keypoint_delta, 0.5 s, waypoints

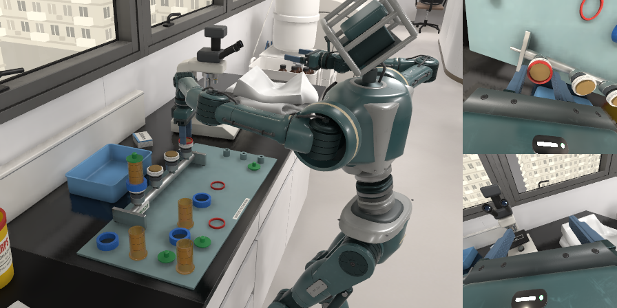R 274 467 1845, -81 1 58, 58 -1 81, 110. L -141 678 1460, 1 100 1, -23 1 -97, 50. Base. Camera 1662, 1 45 89, 100 -3 0

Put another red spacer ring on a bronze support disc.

R500500500 L502485498497500483504500516
